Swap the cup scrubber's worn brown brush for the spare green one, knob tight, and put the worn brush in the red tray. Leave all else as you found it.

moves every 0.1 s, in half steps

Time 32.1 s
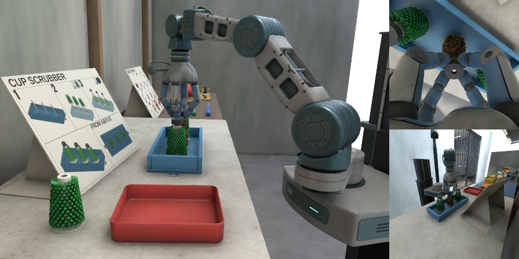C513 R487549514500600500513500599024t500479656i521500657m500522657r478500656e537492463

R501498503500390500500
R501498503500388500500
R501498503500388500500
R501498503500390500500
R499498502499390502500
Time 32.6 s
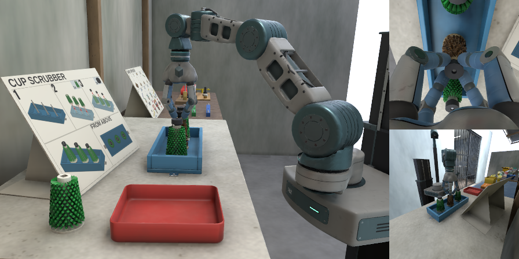C513 R488548514500600501421500561024t500479656i521500657m500522657r478500656e539493466

R498498504497388501500
R498498504500388500500
R499498502500388500500e490498526
R499498502500388500500
R498498504498390499500
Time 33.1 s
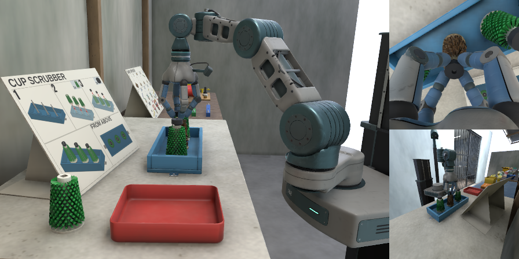C513 R488548514500600501407500463024t500479656i521500657m500522657r478500656e538493471

R499498502498390499500
R499498502500388500500e493498516
R499498502500388500500e498498505
R499498502500388500500e499498502
R497498501500388500500e497498503
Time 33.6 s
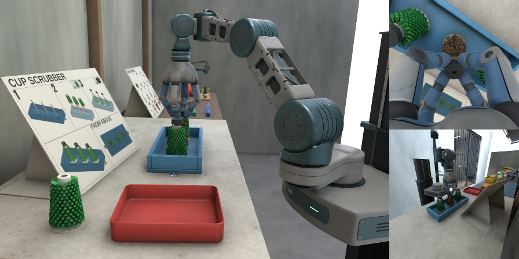C513 R488548514500600500485500401024t500479656i521500657m500522657r478500656e536492475

R499498502500388500500e500498500
R500498500500388500500e500498500
R500498500500388500500i477500487m500475486r521500488e501500498
R500498500500396500500e502500496
R500498500500434500500
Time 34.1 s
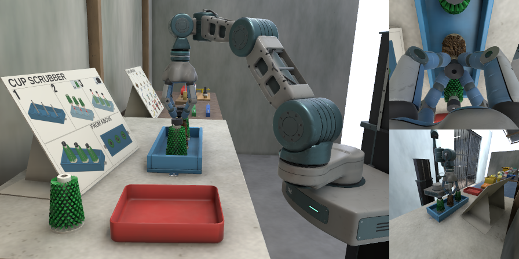C513 R487548514501600500576499435024t500479656i521500657m500522657r478500656e536492475

R500498500502474501500t500515493r522500488
Rt500512494i480500489m500478488r518500490
Rt500510496i484500492m500482491r515500493
Rt500507497i488500494m500486493r511500495
Rt500503499i496500498m500495498r504500498
Rt500499500i501500500m500501500r499500500
R500498500500502500500t500497500i503500500m500503500r497500500
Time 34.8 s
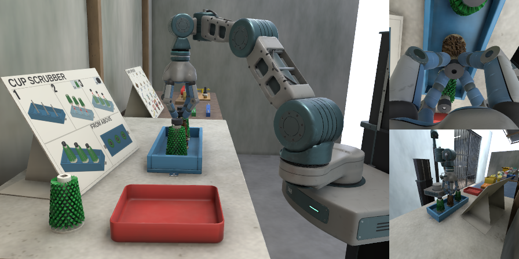C513 R487548514500600501583500444027t500478657i523500657m500524657r477500657e536492475

R500500500500506500500t500495500i504500500m500504500r496500500
R500500500500524500500
R500500500500548500500t500497500i503500500m500503500
R500500500500576500500t500498500i503500500r498500500
R500500500500596500500t500498500m500502500
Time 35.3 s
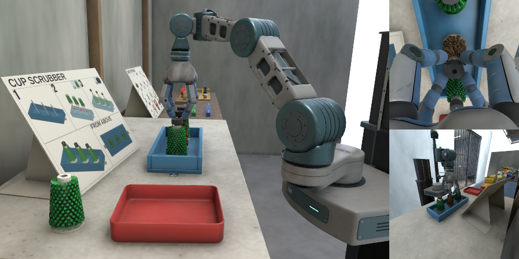C513 R487548514500600500559500419037t500472657i527500657m500528657r473500657e537492473

R501498498500606500500r498500501
R501498498500610500500i501500501
R500498500502610501500
R500500500502608501500
R500500500500608500500
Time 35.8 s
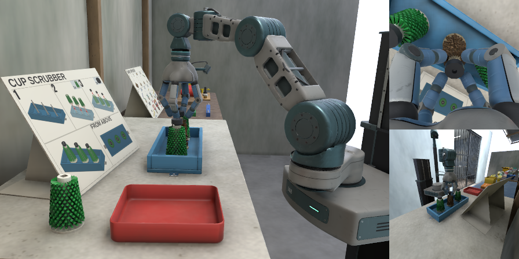C513 R488548514500600500473500404039t500471657i529500658m500529657r470500657e539492468

R500498500500608500500
R497498501501608498500
R498498499501608498500
R498500499500608500500e489488480
R500498500500608500500
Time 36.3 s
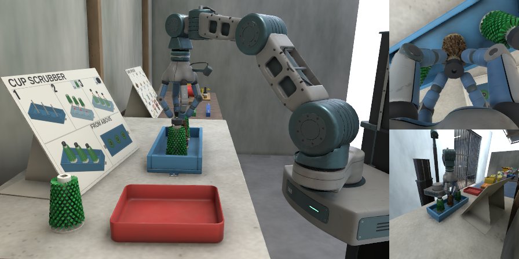C513 R487548514500600500402500482039t500471657i529500658m500529657r470500658e538490463

R500496500501608498500
R500500500500608500500e496484494
R500502500502608501500
R502500501500610500500
R501498498500610500500
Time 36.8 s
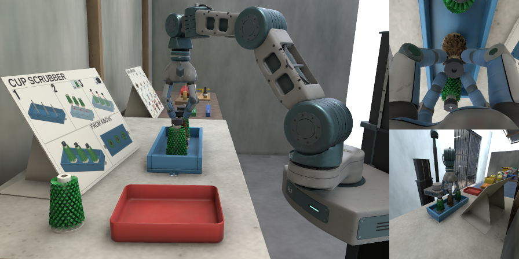C513 R488548514500600500433500574039t500471657i529500658m500529657r470500658e537487462

R500500500500608500500
R499500502500608500500
R500500500500610500500
R500500500502610501500
R500502500500608500500e505506502
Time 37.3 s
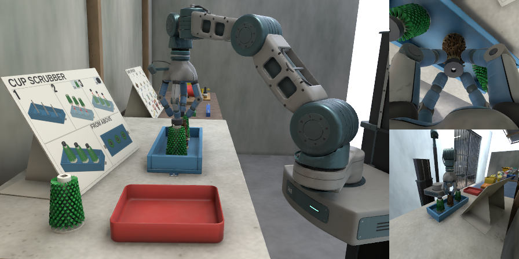C513 R488548514500600500518500598039t500471657i529500658m500529657r470500658e535491462

R500502500500608500500
R502500501500608500500
R498498499500608500500
R500500500500608500500
R502500501500608500500
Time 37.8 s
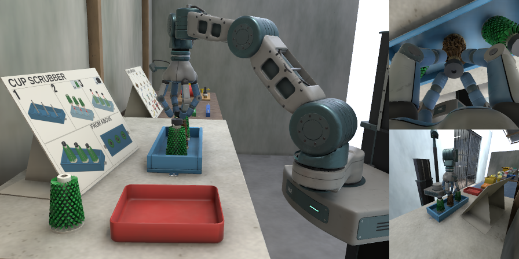C513 R487548514500600499593500537039t500471657i529500658m500529657r470500658e533492462

R500502500501602498500
R498502499501564498500
hold
R503500499500502500500
hold
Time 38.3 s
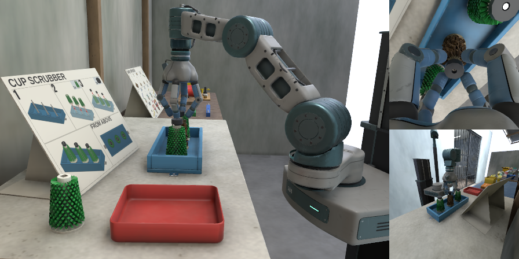C513 R487548514500600500598500479039t500471657i529500658m500529657r470500658e530492462

R500500500
Rt500504501i494500500m500495500r505500500
hold
Rt500505500i494500500m500495500r505500500
R500498500t500505500i496500500m500495500r505500500
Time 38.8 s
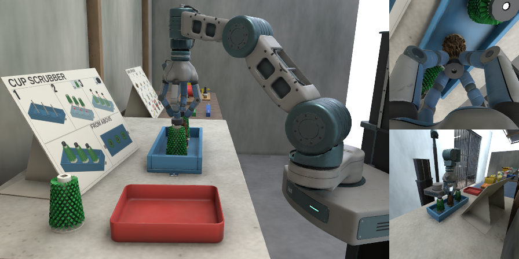C513 R488548514500600500598500479030t500476658i524500658m500525658r475500658e530492462

R500498500500498500500t500506498i490500496m500492497r509500497
R500498500500488500500t500511495i482500491m500483492r517500492
R500498500500472500500t500511494i482500490m500483491r517500491
R500496500500438500500t500509495i485500492m500486492r515500492
R500496500500406500500t500508496m500486493r514500493
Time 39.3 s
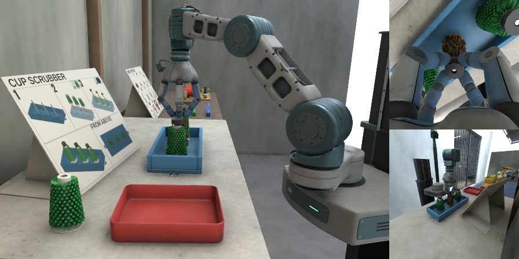C513 R487548514500600500599500512026t500478657i522500657m500523657r477500657e531492462

R500494500502392501500t500511495i482500491m500482491r518500491
R502494501502390501500t500515493i476500487m500477488r523500487
R502494501499390502500t500516492i474500485m500474486r526500485
R499494502499388502500m500475486
R499494502500388500500e517510512
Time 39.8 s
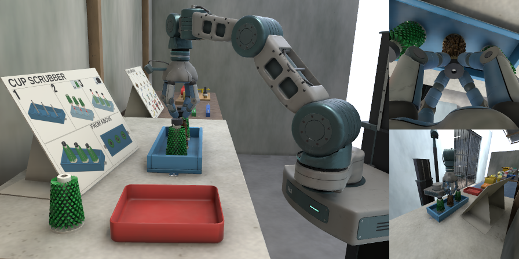C513 R487548514500600500540500592025t500479656i521500657m500522656r478500657e536492462

R501494503500390500500r525500486
R501494503500390500500
R501494503500390500500
R501494503499390502500
R501494503499390502500
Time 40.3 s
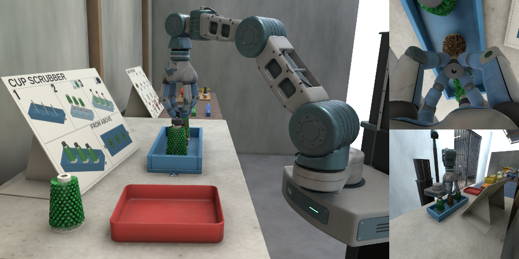C513 R487548514501600500451500587025t500478656i521500657m500522656r478500657e539492465

R499494502499388502500
R499494502500388500500
R499494502500390500500
R499494502500390500500
R499494502499390502500e488492530
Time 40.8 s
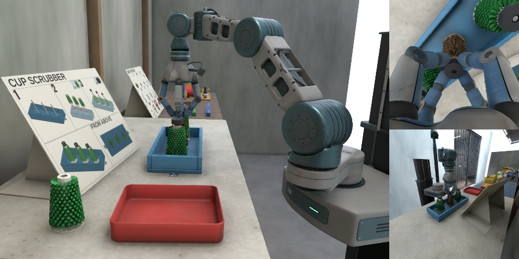C513 R488548514501600500400501492025t500478656i521500657m500522656r478500657e538492470

R499494502499388502500
R499496502500388500500
R499494502500390500500e493494515
R499494502498390499500e495492506
R499496502500390500500e499494502
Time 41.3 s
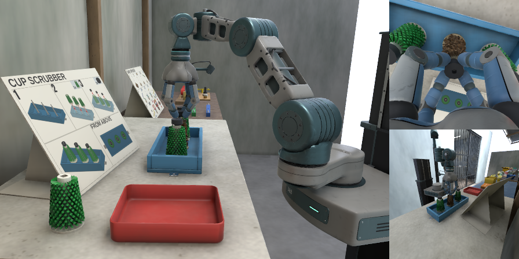C513 R488548514500600500456500410025t500479656i521500657m500522656r478500657e536492475

R499494502500388500500e501496498
R499494502500388500500e497496501
R499494502500390500500e497494501
R499494502500390500500e502496496
R500496500500388500500e502498495
